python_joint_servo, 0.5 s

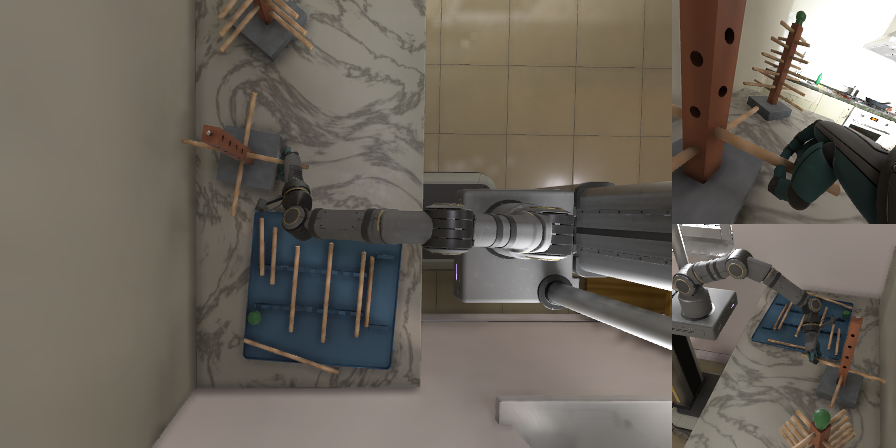R joints 4 59 3 66 115 -62 -33, 631 -172 110, 39 -27 -88, -27 -95 18, 1, tips 14 28 89, 16 45 92, 6 38 53. Torso joints 570. Base. Camera 519 -45 1106, -3 3 -100, -100 0 3
arm.servo_j([0.063, 1.025, 0.045, 1.145, 2.001, -1.084, -0.581])
arm.gripper.move(0.001)
arm.move_thumb(0.014, 0.028, 0.089)
arm.move_index(0.016, 0.045, 0.092)
arm.move_middle(0.006, 0.038, 0.053)
torso.move(0.570)
base.move(0.000, 0.000, 0.000)

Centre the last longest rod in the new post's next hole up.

arm.servo_j([0.067, 1.063, 0.051, 1.077, 2.005, -1.093, -0.610])
arm.gripper.move(0.000)
arm.move_thumb(0.017, 0.045, 0.080)
arm.move_index(0.020, 0.029, 0.079)
arm.move_middle(0.006, 0.037, 0.053)
